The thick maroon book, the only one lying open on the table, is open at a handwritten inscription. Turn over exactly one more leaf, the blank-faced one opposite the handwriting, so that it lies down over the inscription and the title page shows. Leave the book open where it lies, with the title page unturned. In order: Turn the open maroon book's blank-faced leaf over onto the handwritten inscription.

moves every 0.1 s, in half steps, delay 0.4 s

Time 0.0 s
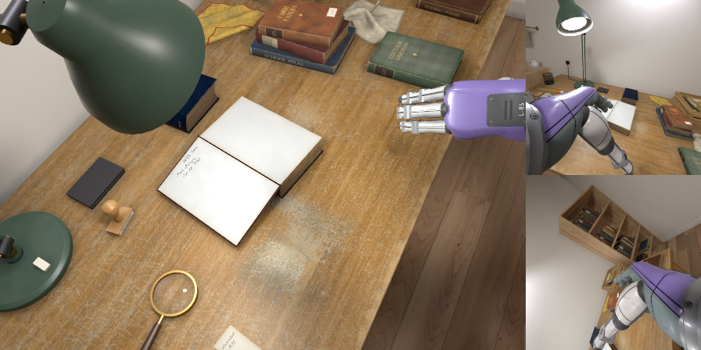C555 R619598398401504515515521596096t515488623i521606624m504606625r487607622e726607398 L553610350497575566600505499096t515512623i521394624m504394625r487393622e564603248

hold
L491506511499498502500
L475516524497494505500
L457530541493488510500
L444542557493484515500
L437550564492482516500
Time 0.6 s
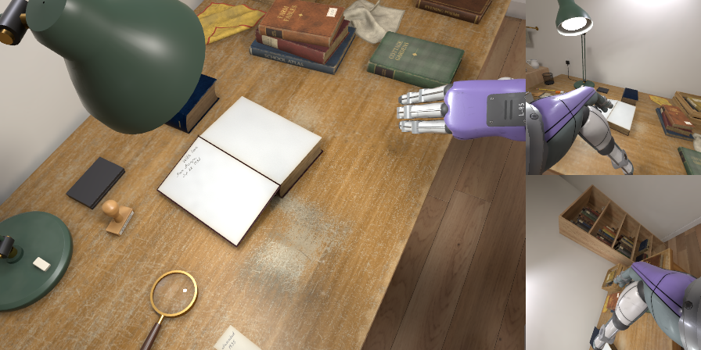C555 R620598398401504515515521596096t515488623i521606624m504606625r487607622e727607398 L553611350497575566600505499096t515512623i521394624m504394625r487393622e564603248

L435552568492480516500
L447546556493482515500e448544592
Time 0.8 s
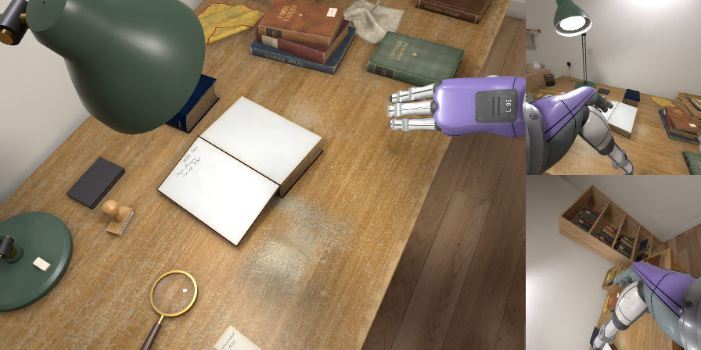C555 R619598398401504515515521596096t515488623i521606624m504606625r487607622e727607398 L548614355492576564600509503096t515512623i521394624m504394625r487393622e560601254

L460538543495486511500
L469530533496490509500
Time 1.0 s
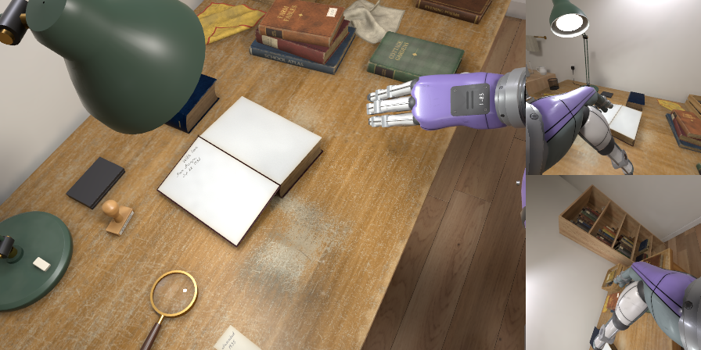C555 R620598398401504515515521596096t515488623i521606624m504606625r487607622e726607398 L541619361483578561599514509096t515512623i521394624m504394625r487393622e555601263

L470528528496490509500e470600564
L465536532496488509500e478648586
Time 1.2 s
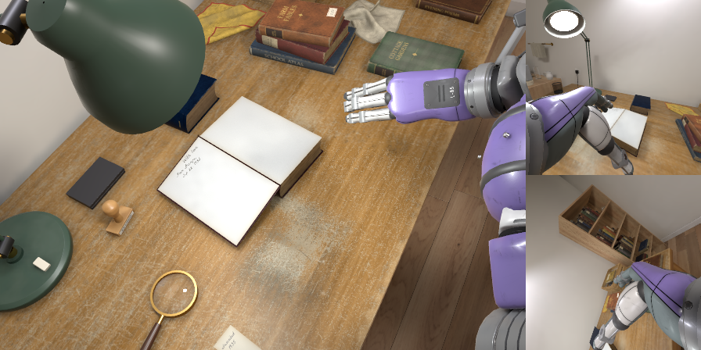C555 R619598398401504515515522596096t515488623i521606624m504606625r487607622e726607398 L534625368475579557597520515096t515512623i521394624m504394625r487393622e549605273

L456552546493484510500e493634593
L459556557491484513500e503580583
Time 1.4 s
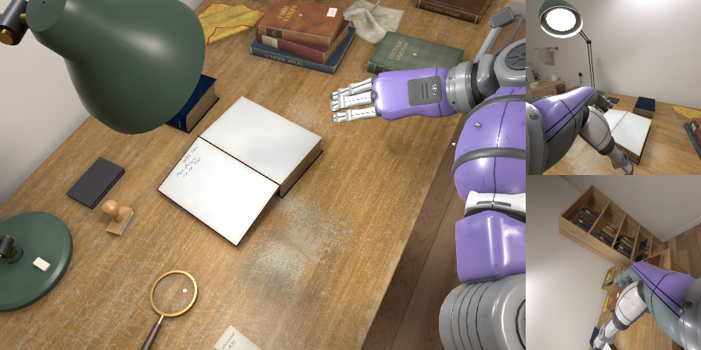C555 R619598398401504515515521596096t515488623i521606624m504606625r487607622e726607398 L531628371470579554595523518096t515512623i521394624m504394625r487393622e546611279

L467550548493486515500e504530557
L473540538495488511500e501500536
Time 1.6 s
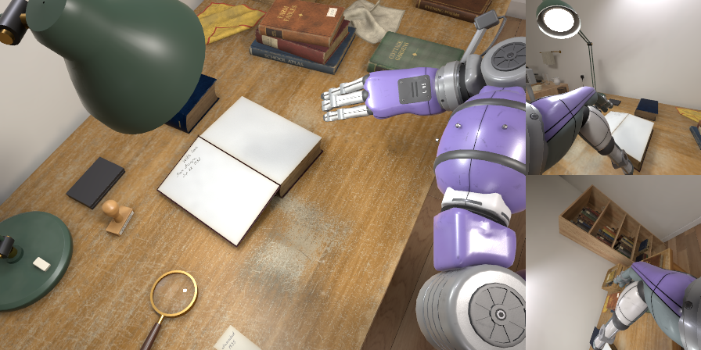C555 R620598398401504515515521596096t515488623i521606624m504606625r487607622e726607398 L528630373467578552594526521096t515512623i521394624m504394625r487393622e544618283

L474536533496490509500e498476529
L474538533496490509500e498464529
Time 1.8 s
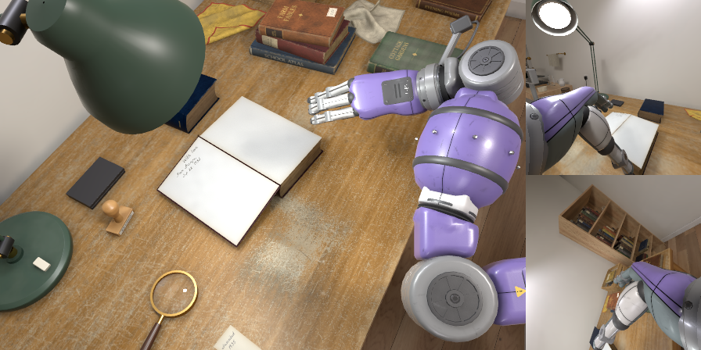C555 R619598398401504515515521596096t515488623i521606624m504606625r487607622e726606398 L521638380459579546591532527096t515512623i521394624m504394625r487393622e544636297

L472540529496488509500e500468533
L473542530495490508500e503472540
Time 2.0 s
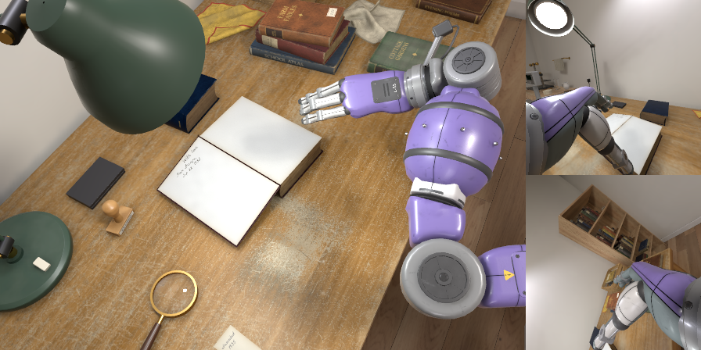C555 R619598398401504515515522596096t515488623i521606624m504606625r487607622e727607398 L518643384453578542588536530096t515512623i521394624m504394625r487393622e544637302

L475546531493490510500e505480544
L472556536492486512500e510484561
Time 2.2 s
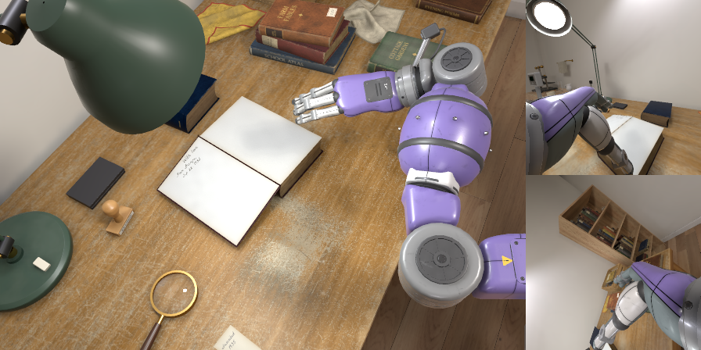C555 R619598398401504515515522596096t515488623i521606624m504606625r487607622e727607398 L515647388449576539585540533096t515512623i521394624m504394625r487393622e543633305

L468566542492484512500e518494576
L473554535493488510500e518504564
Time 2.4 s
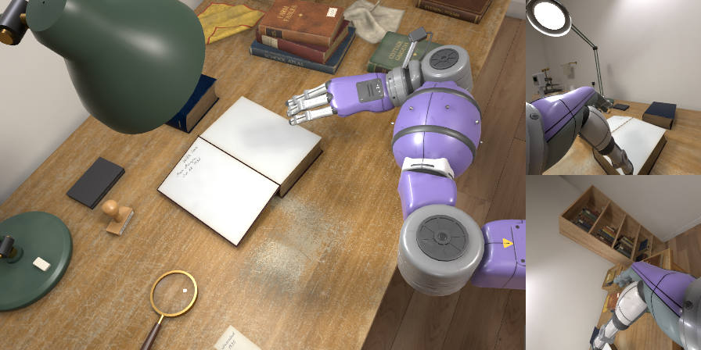C555 R619598398401504515515521596096t515488623i521606624m504606625r487607622e727606398 L512651391445575536582543536096t515512623i521394624m504394625r487393622e544630309

L483538522495492508500e516508546
L491524511e510506528
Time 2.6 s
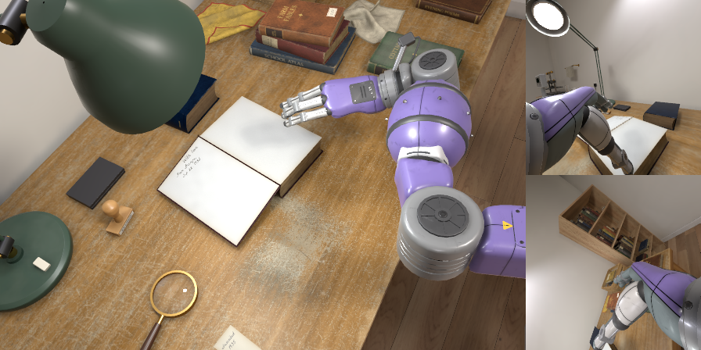C555 R619598398401504515515521596096t515488623i521606624m504606625r487607622e727607398 L508657395440574531579548539096t515512623i521394624m504394625r487393622e545628316

L497512505499498502500e505498510
Le502494508
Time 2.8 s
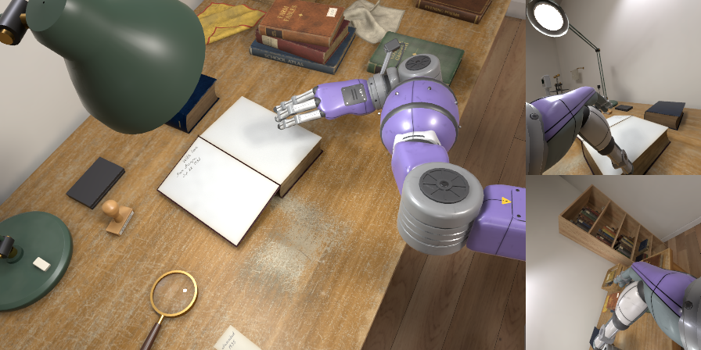C555 R619598398401504515515522596096t515488623i521606624m504606625r487607622e726607398 L505663399435572526574552542096t515512623i521394624m504394625r487393622e547629323

hold
L500500500
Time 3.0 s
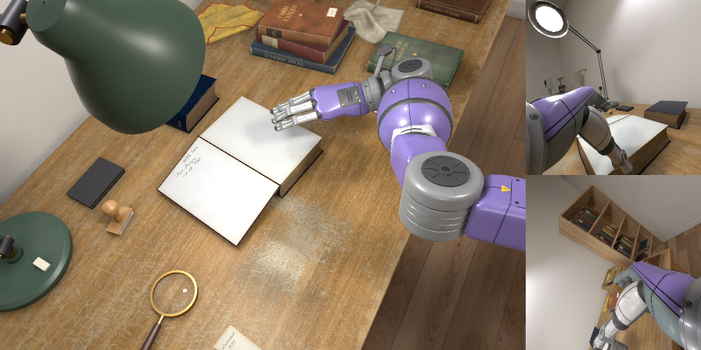C555 R619598398401504515515521596096t515488623i521606624m504606625r487607622e726606398 L504665400433571524572554543096t515512623i521394624m504394625r487393622e548629326

Le501490503
hold
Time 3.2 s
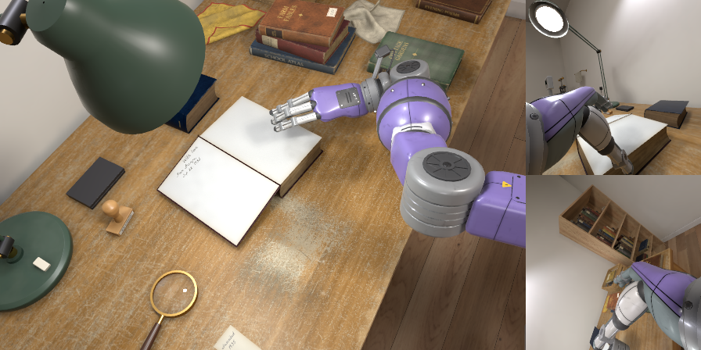C555 R619598398401504515515521596096t515488623i521606624m504606625r487607622e727606398 L504666400433570523572554543096t515512623i521394624m504394625r487393622e548629327

hold
hold
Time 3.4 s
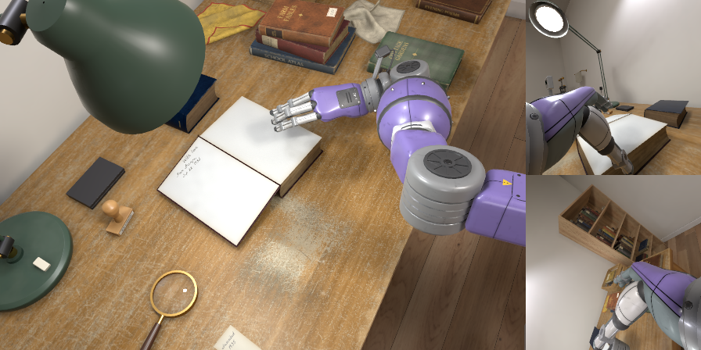C555 R619598398401504515515522596096t515488623i521606624m504606625r487607622e726607398 L504666400433570523572554543096t515512623i521394624m504394625r487393622e548628328

hold
L493514493
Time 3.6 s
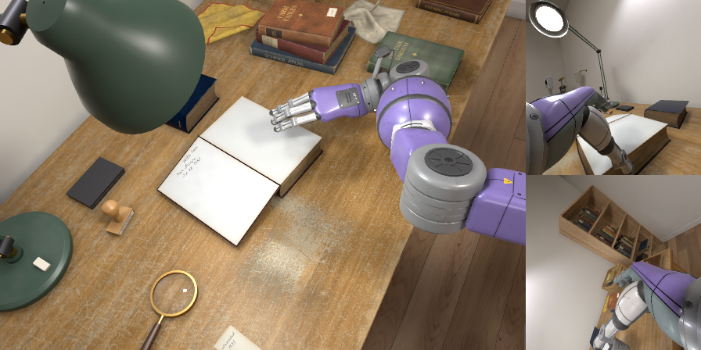C555 R619598398401504515515521596096t515488623i521606624m504606625r487607622e726607398 L504666400433570523572554543096t515512623i521394624m504394625r487393622e548627328

L485526486e498498496
L485524483e497492493
L491514485e497492493
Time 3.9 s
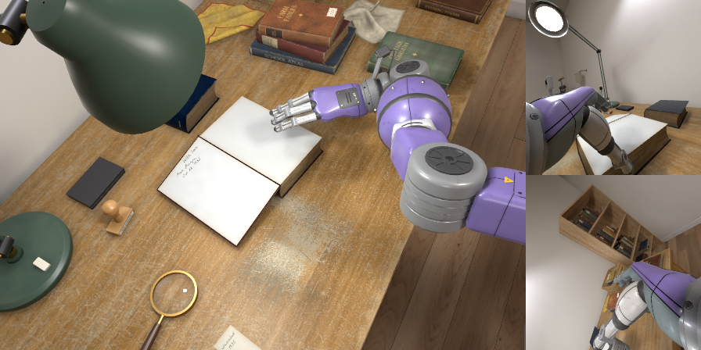C555 R619598398401504515515521596096t515488623i521606624m504606625r487607622e726607398 L504666400433570523572554543096t515512623i521394624m504394625r487393622e548627328

L494508487e497494493
L496504488e497492493
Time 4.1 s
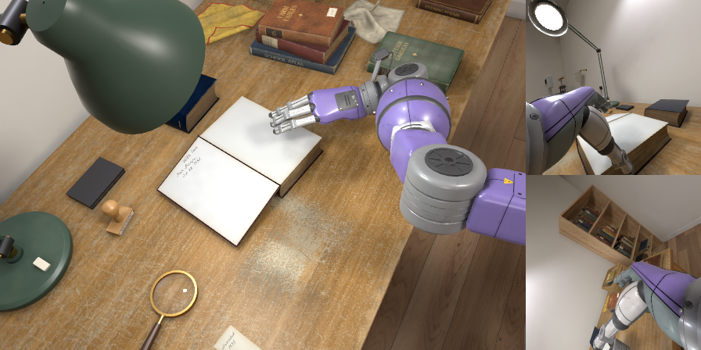C555 R619598398401504515515522596096t515488623i521606624m504606625r487607622e726607398 L502669399433570523572554543096t515512623i521394624m504394625r487393622e548627327

L498500489
L499496490
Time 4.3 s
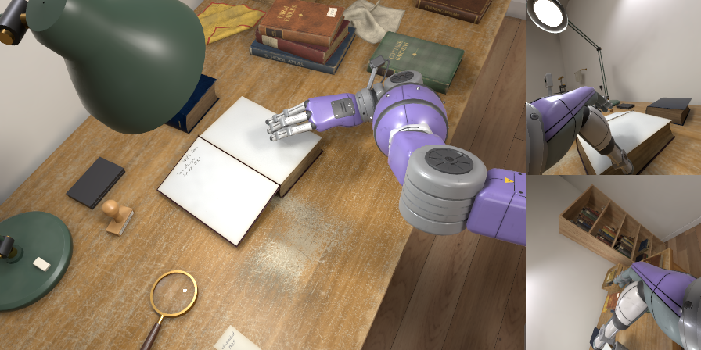C555 R619598398401504515515521596096t515488623i521606624m504606625r487607622e727607398 L501671397433570523572554543096t515512623i521394624m504394625r487393622e548626326

L502494489
L504492491
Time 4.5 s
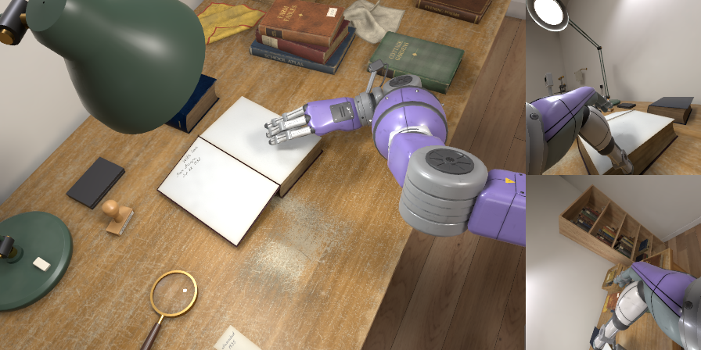C555 R619598398401504515515522596096t515488623i521606624m504606625r487607622e727607398 L500671396433570523572554543096t515512623i521394624m504394625r487393622e547625325

L504490491
L504486491500498500500
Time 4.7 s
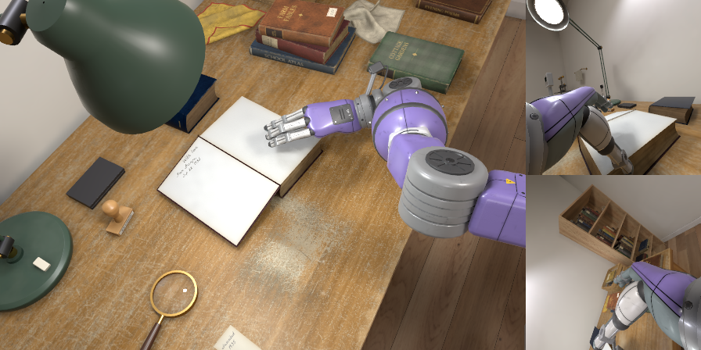C555 R619598398401504515515521596096t515488623i521606624m504606625r487607622e727607398 L500671395433570523572554543096t515512623i521394624m504394625r487393622e547625324

L502482489502494501500
L501476484503488502500t498498500
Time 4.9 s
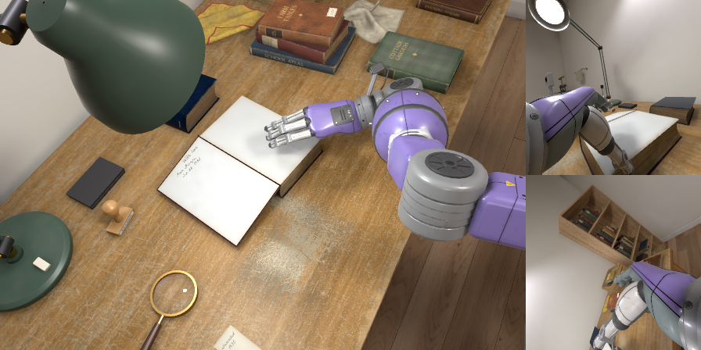C555 R619598398401504515515522596096t515488623i521606624m504606625r487607622e727607398 L501670394433570523572554543096t516513623i521394624m504394625r487393622e547625323

L496462476504480505500e502478504
L493448470506474506500t498499500e503474507
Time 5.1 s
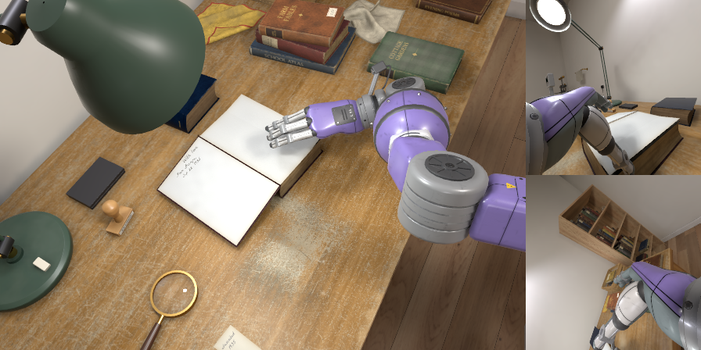C555 R619598398401504515515522596096t515488623i521606624m504606625r487607622e727607398 L501668393433570523572554544096t516513623i521394624m504394625r487393622e546624322

L492442469506472506500t500501500e502476504
L490446467506474506500e502474504
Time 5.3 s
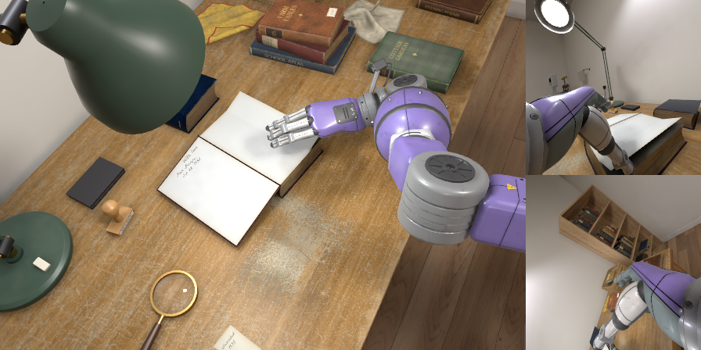C555 R619598398401504515515522596096t515488623i521606624m504606625r487607622e727607398 L501667392432570522570554546096t516513623i521394624m504394625r487393622e546624322

L489448469506478506500e501474498
L488456474504482505500
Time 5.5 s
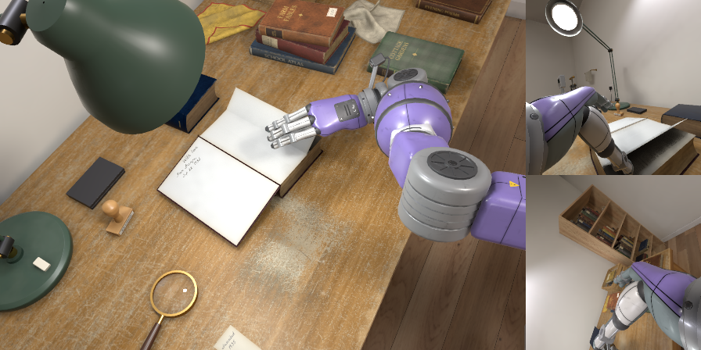C555 R619598398401504515515521596096t515488623i521606624m504606625r487607622e727606398 L500660387428568516564554555096t515511623i521394624m504394625r487393622e546620322

L490470482502490501500
L493478493
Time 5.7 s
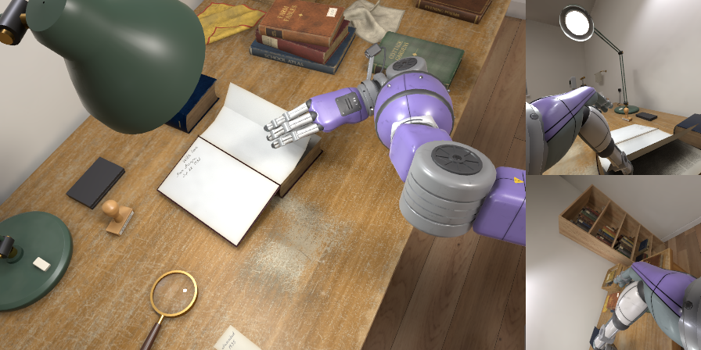C555 R619598398401504515515522596096t515488623i521606624m504606625r487607622e727607398 L500656385426566512558554560096t515512623i521394624m504394625r487393622e546619323

L497484498
L499488502
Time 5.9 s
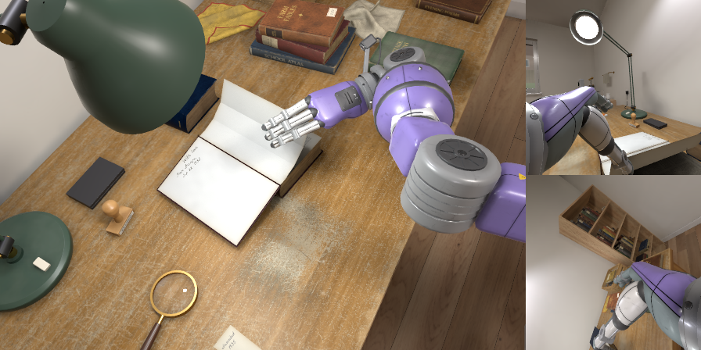C555 R620598398401504515515521596096t515488623i521606624m504606625r487607622e727607398 L498649380424564506551554567096t515513623i521394624m504394625r487393622e547616322

hold
hold
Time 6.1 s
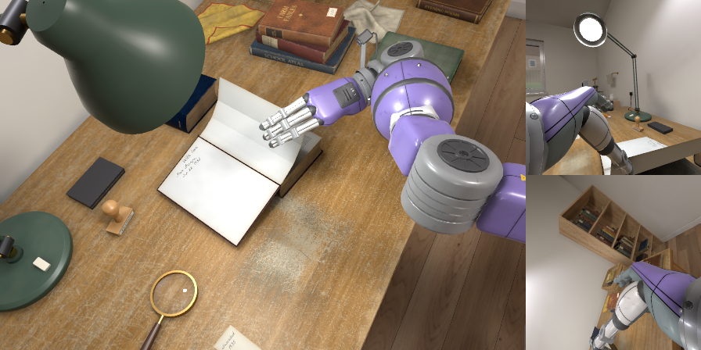C555 R619598398401504515515522596096t515488623i521606624m504606625r487607622e727607398 L497647379424565506551554567096t515513623i521394624m504394625r487393622e546615321

hold
L499498502
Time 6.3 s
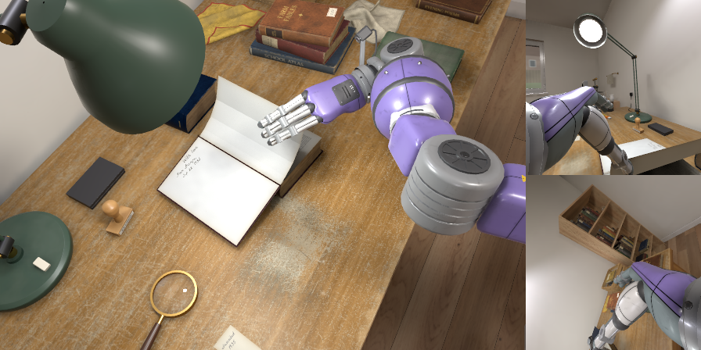C555 R619598398401504515515521596096t515488623i521606624m504606625r487607622e727607398 L497645379424565505551554567096t515512623i521394624m504394625r487393622e546615321

L498494503
hold
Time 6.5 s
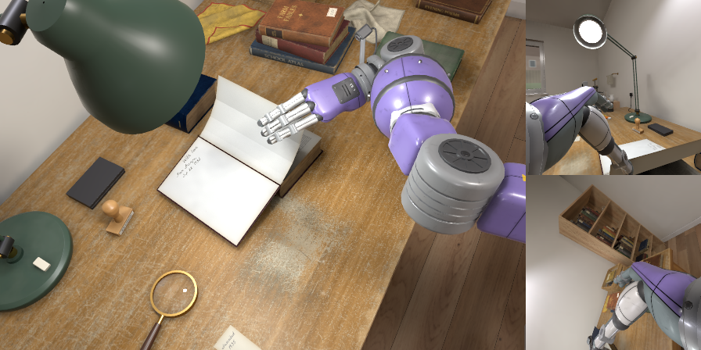C555 R619598398401504515515522596096t515488623i521606624m504606625r487607622e727607398 L497645380424564506551554567096t515513623i521394624m504394625r487393622e546615321

hold
hold
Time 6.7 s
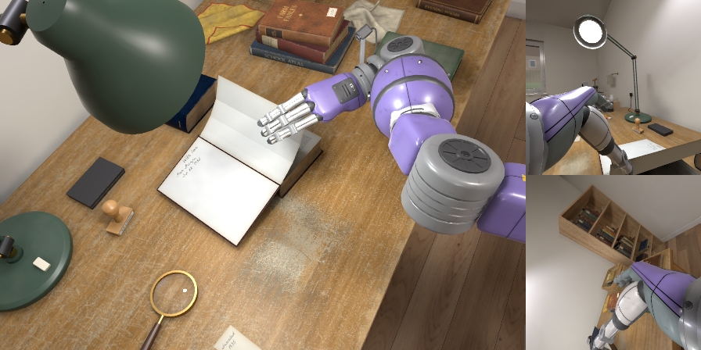C555 R619598398401504515515522596096t515488623i521606624m504606625r487607622e727607398 L497645380424564505551554567096t515513623i521394624m504394625r487393622e546615321

L499498502
L496498502
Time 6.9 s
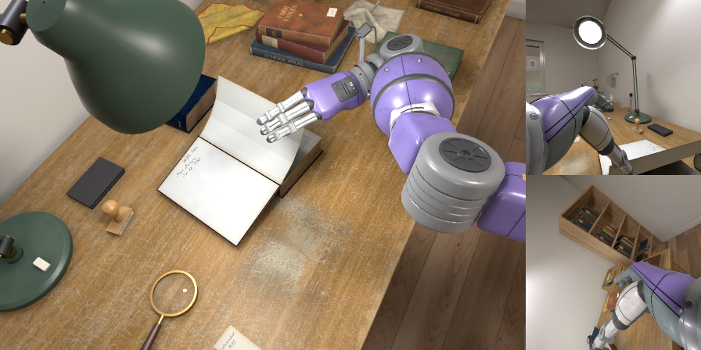C555 R619598398401504515515522596096t515488623i521606624m504606625r487607622e727607398 L497644380424564506551554567096t515513623i521394624m504394625r487393622e547614321

hold
L500500500
hold
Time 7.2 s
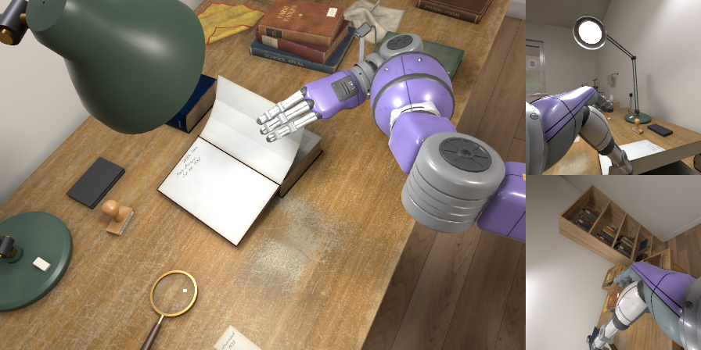C555 R619598398401504515515521596096t515488623i521606624m504606625r487607622e727607398 L497644380424564506551554567096t515513623i521394624m504394625r487393622e547614321

hold
L499498502
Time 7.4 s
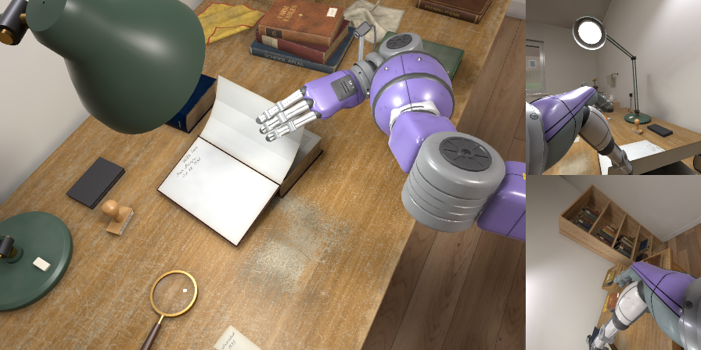C555 R619598398401504515515522596096t515488623i521606624m504606625r487607622e727607398 L496644380424564505550554567096t515513623i521394624m504394625r487393622e547614322

L498498503
hold
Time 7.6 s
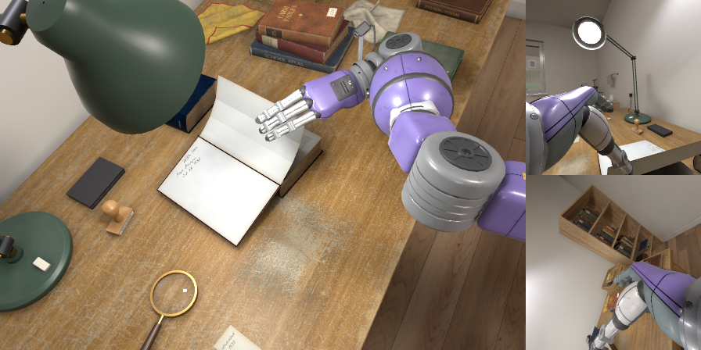C555 R619598398401504515515521596096t515488623i521606624m504606625r487607622e727607398 L496644380424564506551554567096t515513623i521394624m504394625r487393622e547614322

hold
hold
L497500501
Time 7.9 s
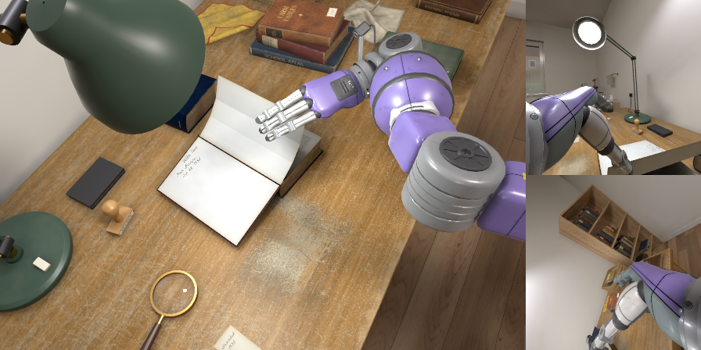C555 R619598398401504515515521596096t515488623i521606624m504606625r487607622e727607398 L496644380424564505550554567096t515513623i521394624m504394625r487393622e547614322

L496498502
hold
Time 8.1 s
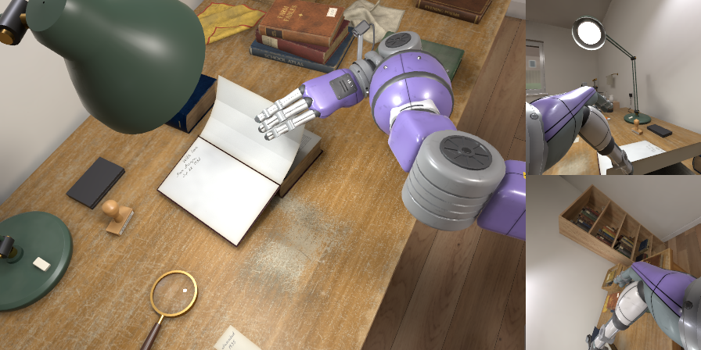C555 R619598398401504515515522596096t515488623i521606624m504606625r487607622e727607398 L496644381424564506551554567096t515513623i521394624m504394625r487393622e547614322

hold
hold
L499500502
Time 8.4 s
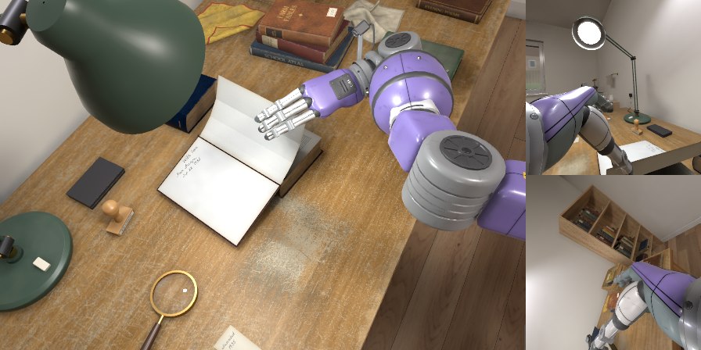C555 R619598398401504515515522596096t515488623i521606624m504606625r487607622e727607398 L496644381424564505551554567096t515513623i521394624m504394625r487393622e547614322

L498500503
hold
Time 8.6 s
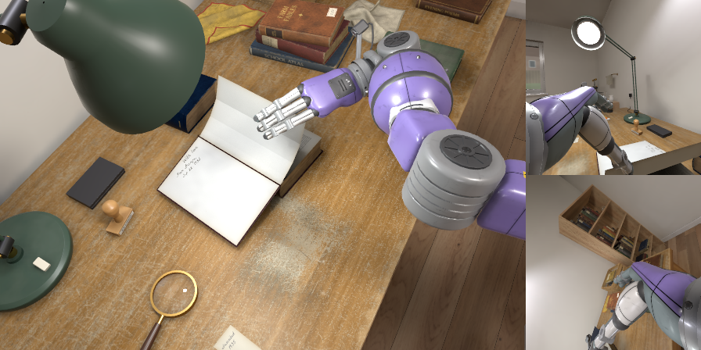C555 R619598398401504515515522596096t515488623i521606624m504606625r487607622e727607398 L496644381424564505551554567096t515513623i521394624m504394625r487393622e547614322

hold
hold
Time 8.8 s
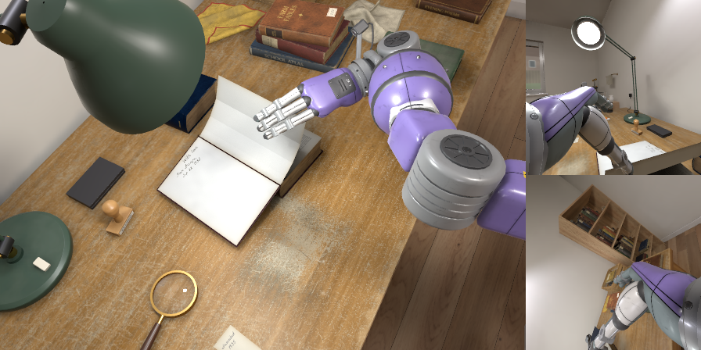C555 R619598398401504515515521596096t515488623i521606624m504606625r487607622e727607398 L496644381424564506551554567096t515513623i521394624m504394625r487393622e547614322

L497500501
hold
